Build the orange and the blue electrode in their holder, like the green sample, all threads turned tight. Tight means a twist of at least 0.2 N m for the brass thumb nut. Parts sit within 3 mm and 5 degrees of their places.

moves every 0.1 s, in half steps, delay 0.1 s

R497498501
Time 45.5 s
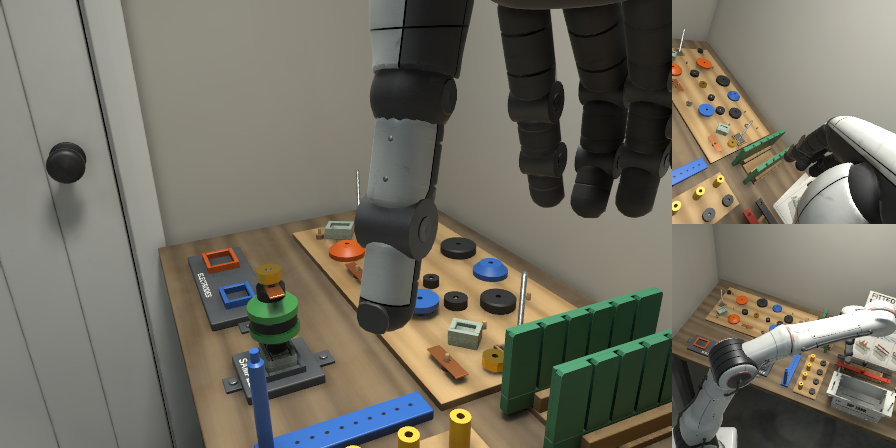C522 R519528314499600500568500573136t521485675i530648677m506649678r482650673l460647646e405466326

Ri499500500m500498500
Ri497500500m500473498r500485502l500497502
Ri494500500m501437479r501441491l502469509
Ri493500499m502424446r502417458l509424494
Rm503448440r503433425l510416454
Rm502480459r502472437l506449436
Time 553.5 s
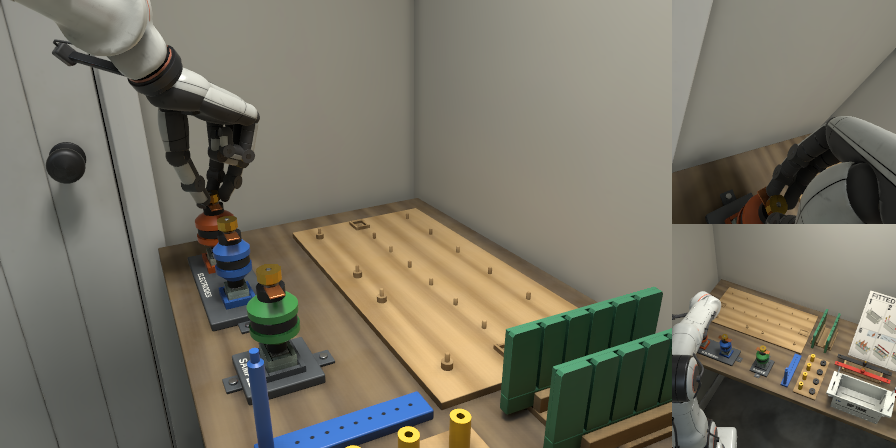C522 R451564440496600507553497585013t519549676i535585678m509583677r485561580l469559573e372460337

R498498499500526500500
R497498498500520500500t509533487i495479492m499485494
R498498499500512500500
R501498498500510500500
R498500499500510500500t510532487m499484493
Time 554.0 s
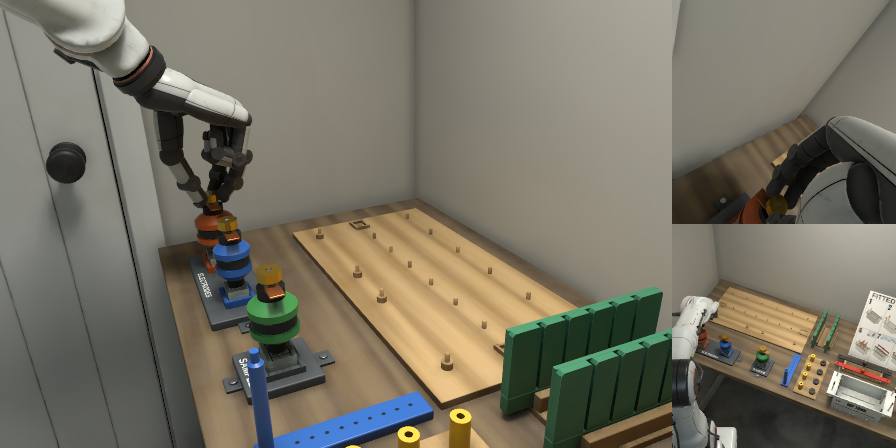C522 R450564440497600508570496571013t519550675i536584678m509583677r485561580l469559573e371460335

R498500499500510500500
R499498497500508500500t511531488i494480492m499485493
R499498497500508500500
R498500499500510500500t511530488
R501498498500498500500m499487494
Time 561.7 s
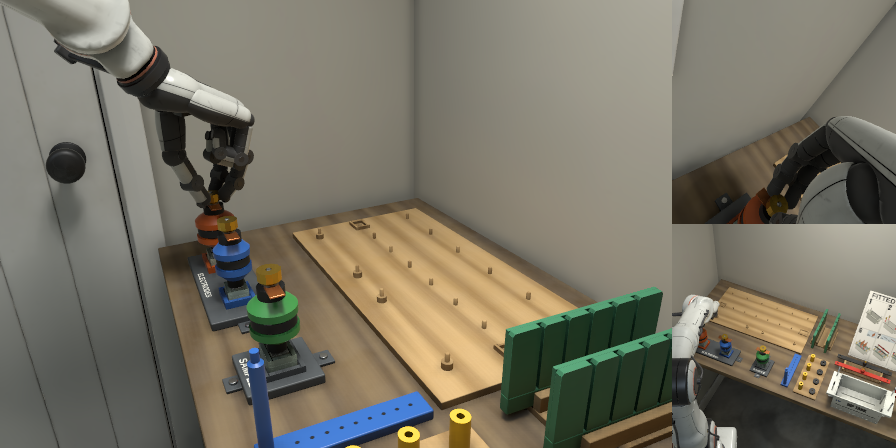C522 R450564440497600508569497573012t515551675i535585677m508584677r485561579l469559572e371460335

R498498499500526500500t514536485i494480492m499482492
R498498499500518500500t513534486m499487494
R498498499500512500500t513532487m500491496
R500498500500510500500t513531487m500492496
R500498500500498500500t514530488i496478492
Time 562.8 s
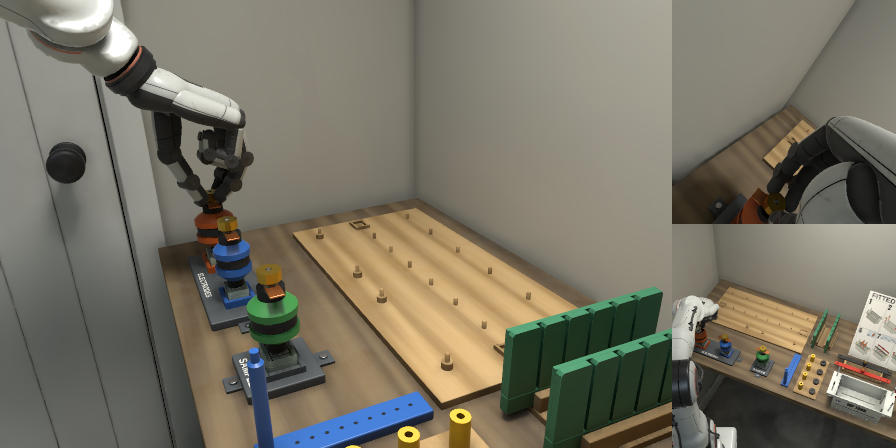C522 R450564440498600508580496560010t517552675i536588678m508579675r485561579l469559572e371460334

R501498498500488500500t500499500i500501500m500501500
R501498498500486500500t500499500i500501500m500501500
R501498498500486500500t500499500i500501500m500502500
R501498498500490500500t500498500i500501500m500502500
Rt500494500i499504499m500506500r500499501l500499501
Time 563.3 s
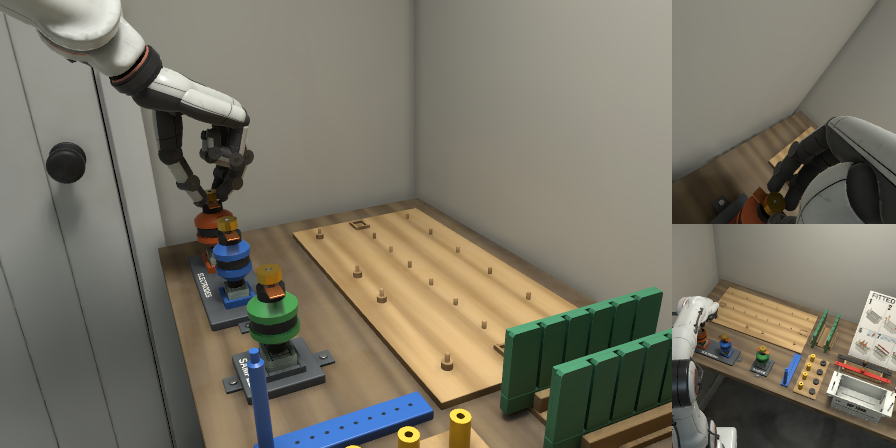C522 R450564440498600508573496569015t517550675i536591679m508582676r485561579l469559572e371460335

Rt502490501i499508499m500512501r500498506l501498505
Rt503492501i498505500m501513502r500498505
Rt503495501i499501500m501507502r500498508l501498508
Ri499497500m500501501r500500505l501500505
Ri500498500r500499508l501499506
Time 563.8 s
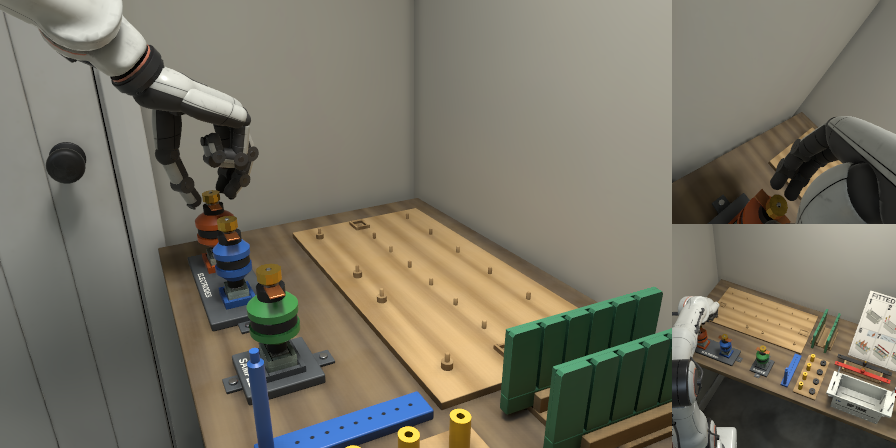C522 R450563440497600508572496569035t520540676i534596678m509596678r486558588l469556580e371460335

R501500498500490500500t501503500i499500500r500499505
R501500498500478500500t502508499i499498500m500498499r500499501l501500500
R501500498500472500500t501501500i500499500m500499500r500500501l501500501
R502498497500472500500t500497500
R502498497500472500500t500495501
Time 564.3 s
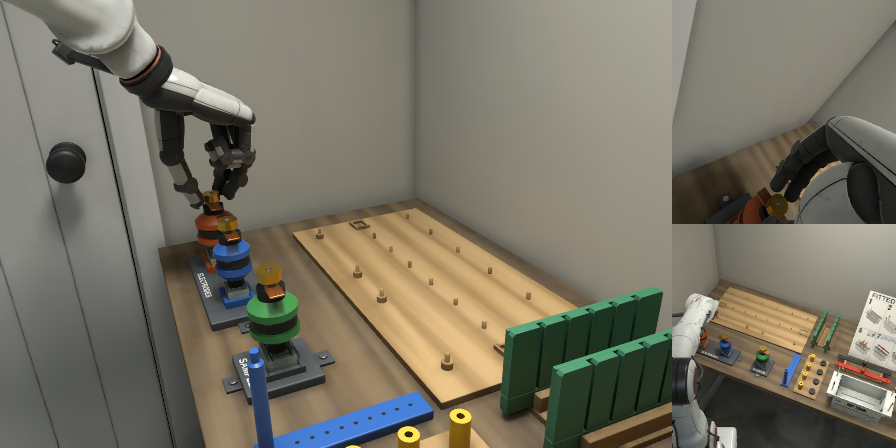C522 R450564440497600507562497578028t522544676i533594678m509593677r486557592l470556583e372460336

R503500499500472500500
R503500499500472500500
R501500498500474500500
R501498498500482500500
hold
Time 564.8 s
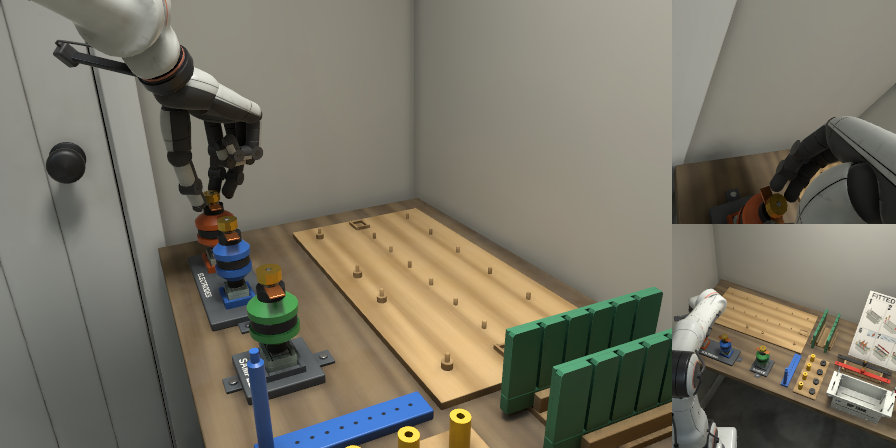C522 R451564440495600506538497592033t521539677i534594678m509594678r486558594l470556585e375460339

hold
hold
hold
R498498499
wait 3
Rt500506500i500496500m500496500
hold
Rt500506500i500495500m500495500
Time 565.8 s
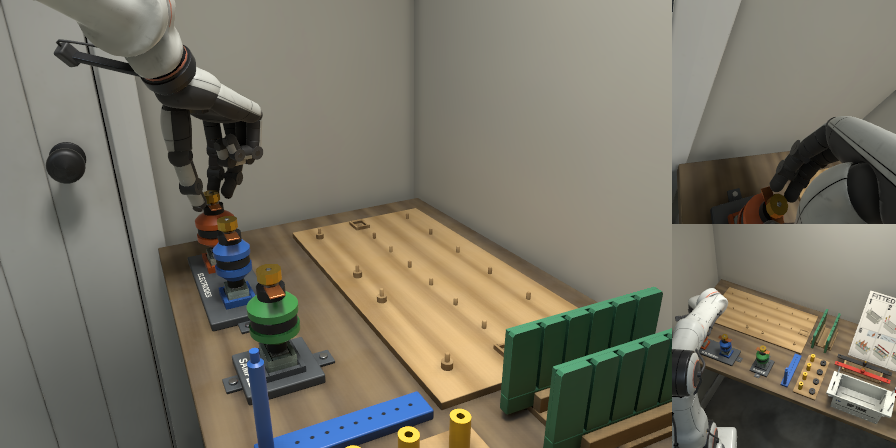C522 R450564440495600505537497593031t522541677i534593678m509593678r486558594l470556585e376460340

Rt500504500i500495500m500495500
Rt500504499i500498500m500498500
Rt501517495i499493498m500493497r500500497l500500497
Rt501518494i498492497m500493496r500500496l501500496
Rt502518494i498490497m500491496r500500496
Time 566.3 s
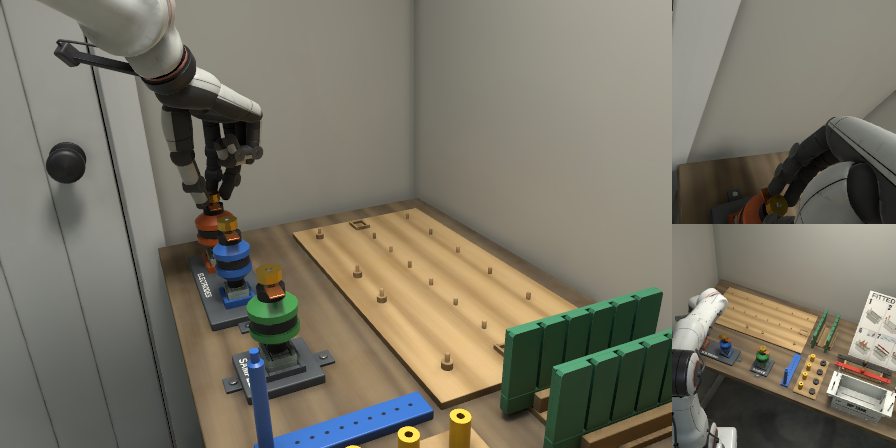C522 R450564440495600505537497593017t522549676i534588678m509587678r486558593l470556584e376460340

Ri498490497r500500496l501501496
Rt502519493i498488496m500490496r500500496
Rr500501496l501501497
Rt503532488i497482494m499485494r500501496l500501497
Rt506545479i496476491m498479490r500501496l500501497
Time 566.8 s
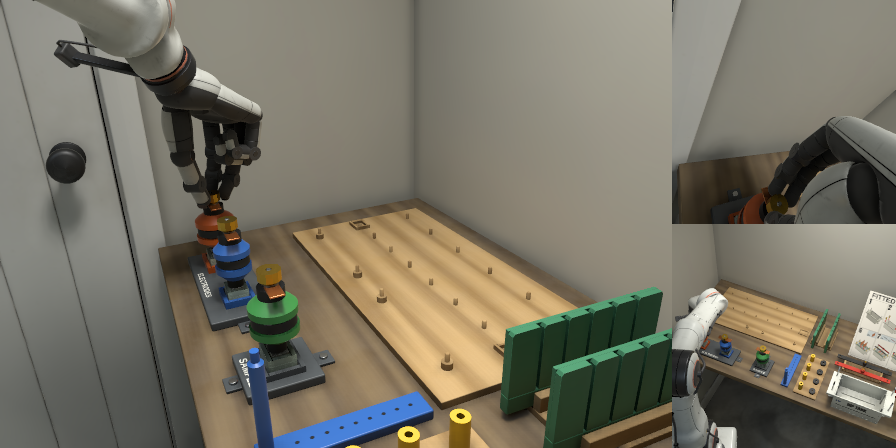C522 R450564440495600505537497593015t522550676i534587678m509586677r486558586l470557578e376460340

Rt506546478i496475490m499478489r500501496l500501497
Rt506546477i495473489r500501497l500501497
Rm500481491r499501497l500501498
Rr499502498
Rt504542480i496474490m499482492l500501499
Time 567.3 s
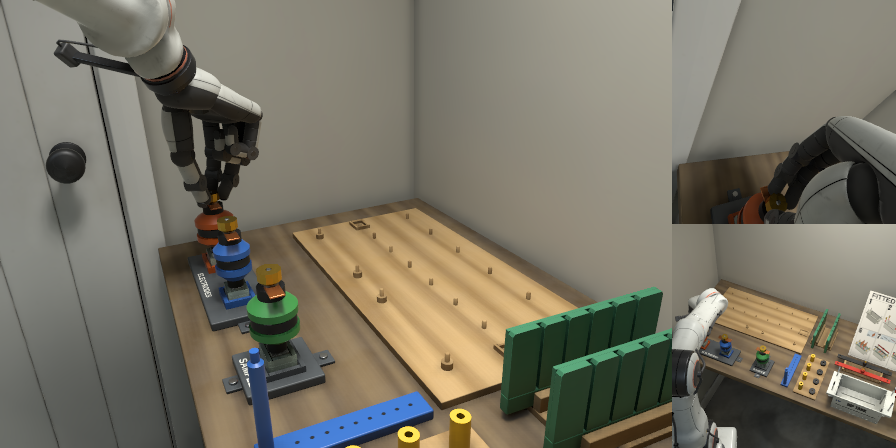C522 R450564440495600505537497593012t522552675i534588678m509583676r486559581l469559573e376460340

Rt503536484i496477491m500486493r500502499
R498498499502508501500t504537484m500485493
R498500499502518501500t503535485i495478492m500486494
R499500497500524500500
R498500499498526499500t504534486
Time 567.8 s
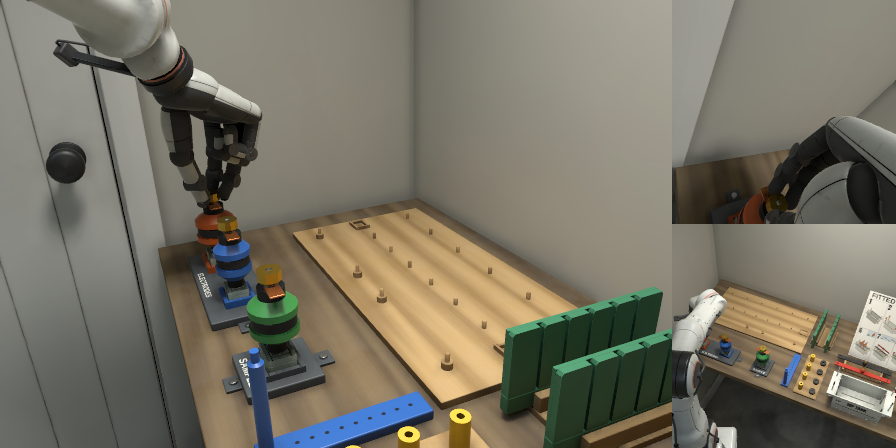C522 R450564440494600506543497590013t521551676i534588678m508583677r486561579l469560572e375460339

R498500499500526500500t506535485m500485493
R498500499500526500500t506531488i497481493m500487494
R498500499500526500500t508534486i496480493m500485493
R498500499500526500500t509535485i496480492m500483492
R498500499500526500500t511535485
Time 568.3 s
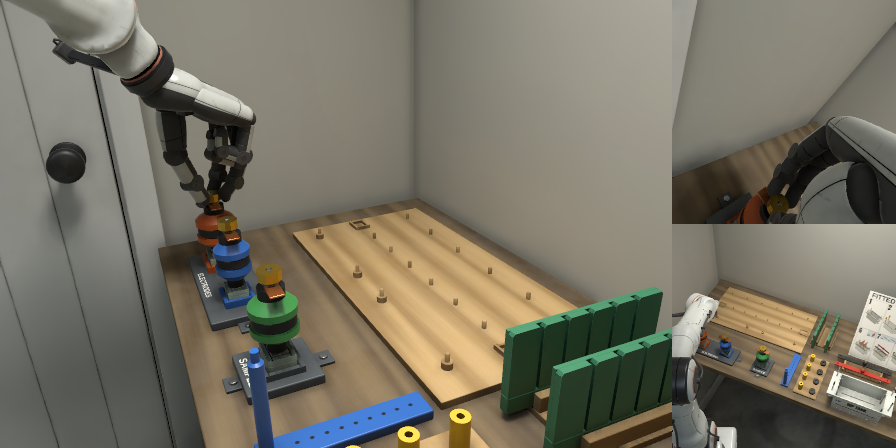C522 R450564440496600507564497577013t517551675i535586678m508585677r486561579l469560572e372460336

R498500499500526500500
R498500499500522500500
R500498500500516500500t514535485m499481491
R500498500500512500500
R501500498500498500500t516536484i494480492m498480490
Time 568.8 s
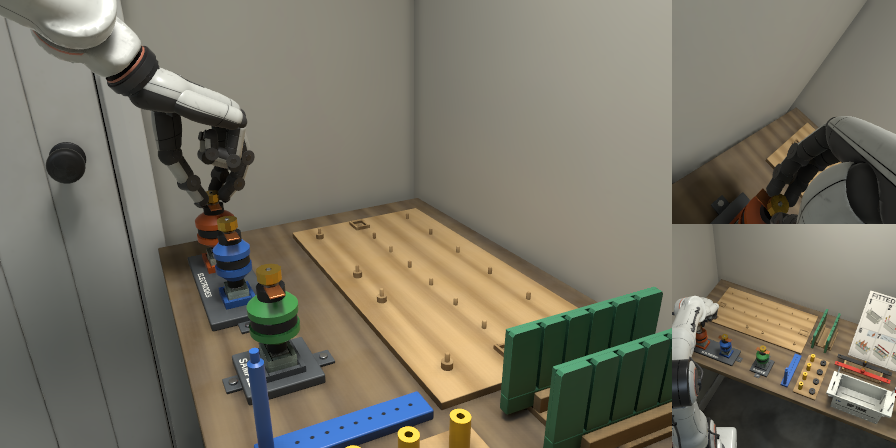C522 R450564440498600508577497563012t515552675i536585677m509587678r486561579l469560572e371460334

hold
Rt517536484
hold
hold
Rt517542480i495476490m501479490
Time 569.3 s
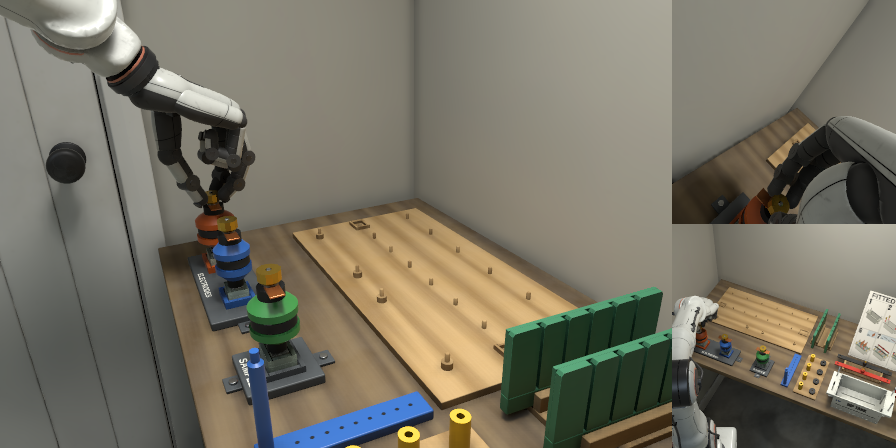C522 R450564440498600508576497565012t516552675i534586678m507585677r486561579l469560572e371460334

Rt517543480i495475490
Rt518543479
Rt517543480
Rt517541481i495476490m498480491
Rt515535485i495479492m498483493
R498498499500494500500t506515495i497491497m499493497
R501498498500482500500t500499500i499501500m501500500
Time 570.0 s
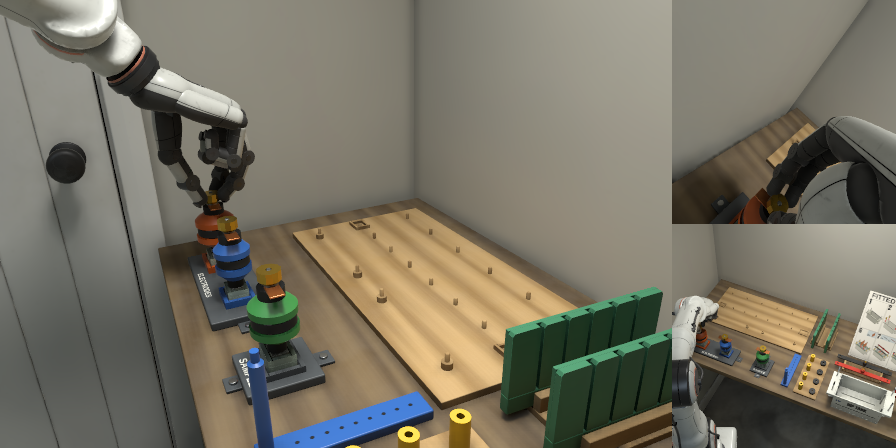C522 R450564440498600508576497565013t518551675i535586678m508585677r486561579l469560572e371460334

R502498497500478500500t500499500i500501500m501501500
R504498498500476500500t500499500i500502500m501502500
R501498498502484501500t500499500i500502500m501502500
Rt500496500i500504500m501504500r500500501l500500501
R499498497500500500500t502489500i499507500m500509500r500499502l500499502
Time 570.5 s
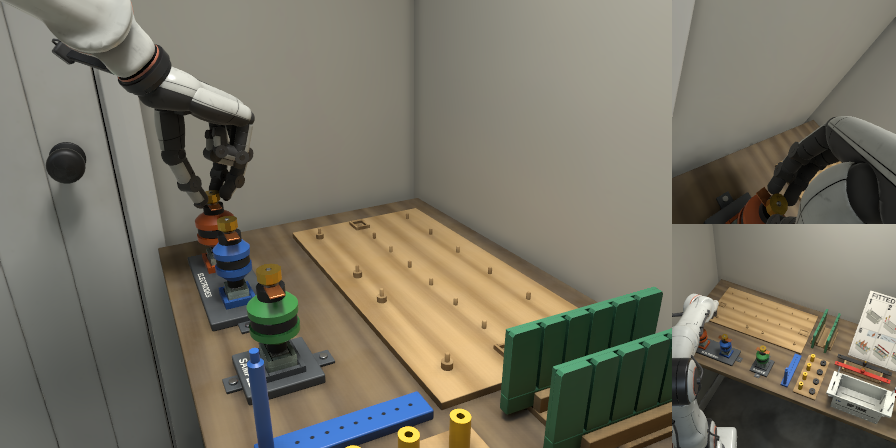C522 R450564440497600507563497578019t518548676i535589678m509588677r486561579l469560572e371460336

Rt503491501i499505500m499509501r500497508l501497507
Rt503495501i499501500m499504501r500498505l502495507
Rm500499501r500496506l501498507
Rt501498500i500501500m500499500r500497505l500501504
R500486500t500493500i500507500m500505500l500501504
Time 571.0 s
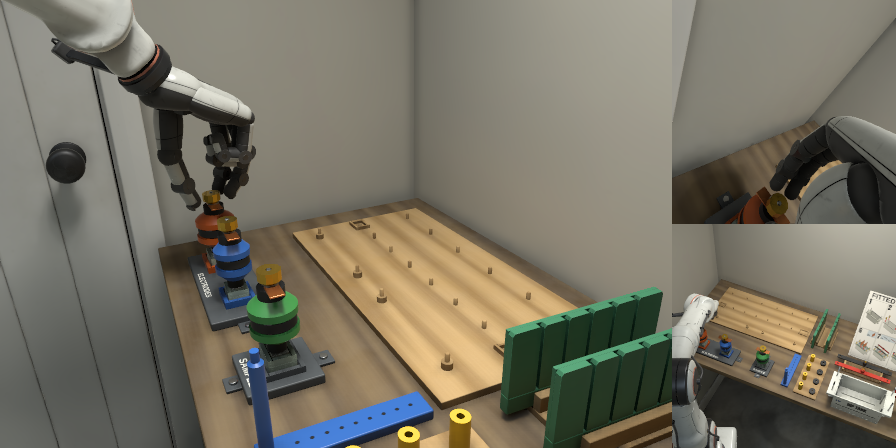C522 R450563440497600507563497578035t521539677i534594678m509596678r486557587l470555580e371460336

R501468498t500487500i500513500m500511500r500500503
R499450497t500490500m500510500r500501502
R499440497r500501502l501499501
R500434500r500501502
R500434500
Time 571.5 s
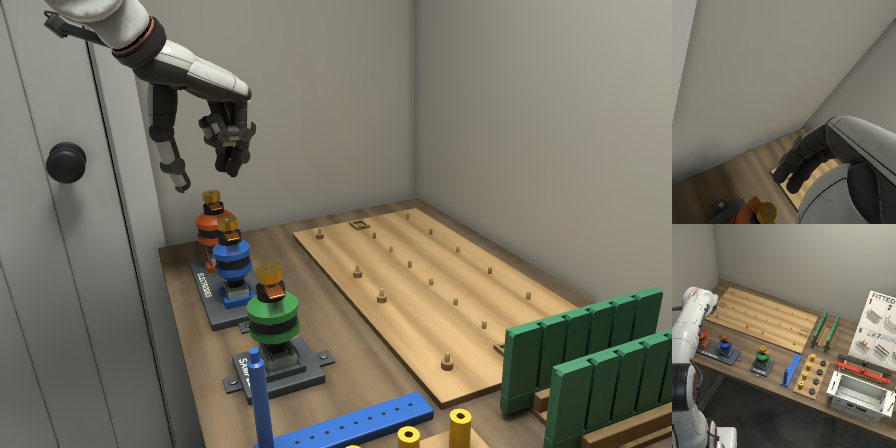C522 R450554439497600507563496578059t521526677i534607678m509607678r486556593l469556584e369460333

R501438498
R499446497
R499458497
R500464500
R500478500
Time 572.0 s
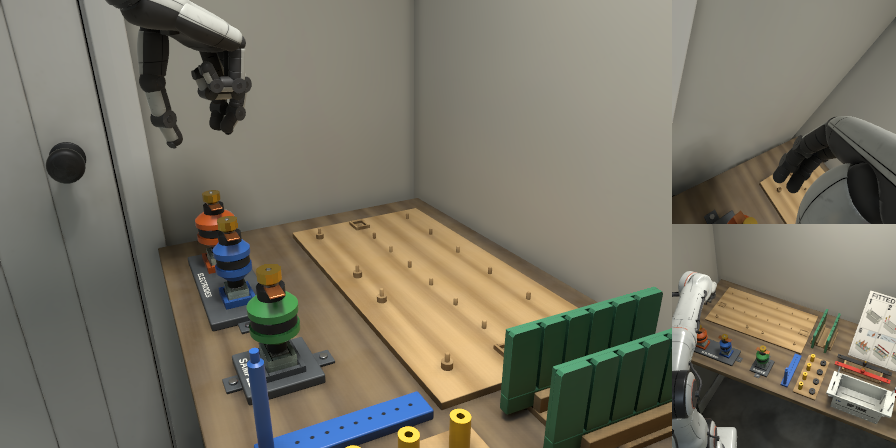C522 R450539439497600507563497578060t521526677i534608678m509607678r486557594l470555585e366461330

hold
hold
hold
hold
R501498498
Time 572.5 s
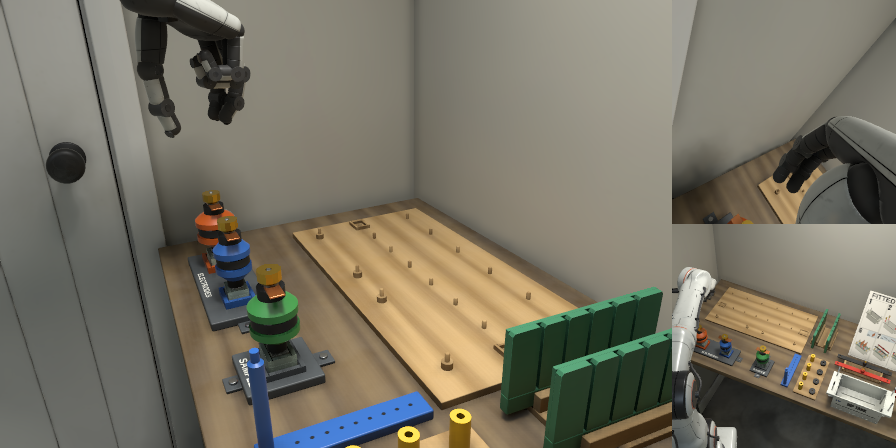C522 R450536439497600507563497578060t521526677i534608678m509607678r486557594l470555585e366461330

hold
hold
hold
hold
hold
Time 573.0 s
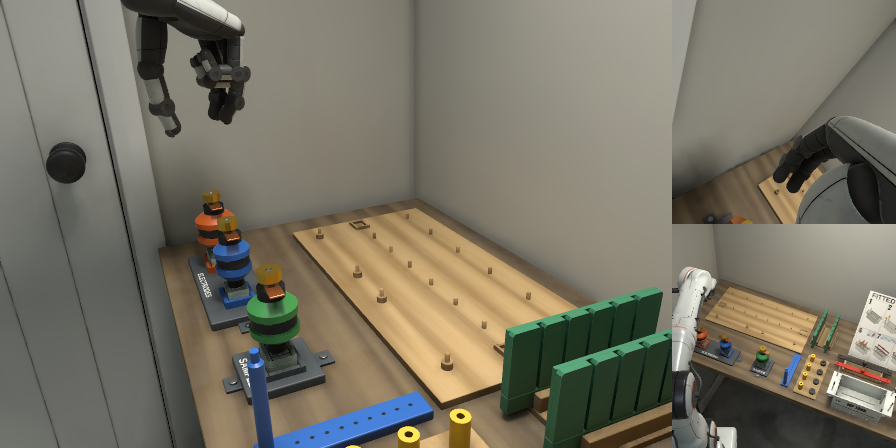C522 R450536439497600507563497578060t521526677i534608678m509607678r486557594l470555585e366461330

done
